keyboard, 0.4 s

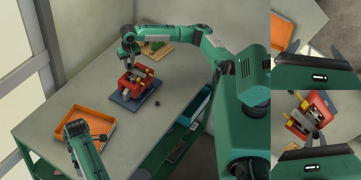R -33 1244 1286, 0 100 1, -93 0 -38, 23. L -207 1212 709, 0 100 0, -6 0 -100, 110. Base. Camera 1415, 0 74 67, 100 0 0

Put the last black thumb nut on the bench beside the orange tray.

R> r1 q48 x23
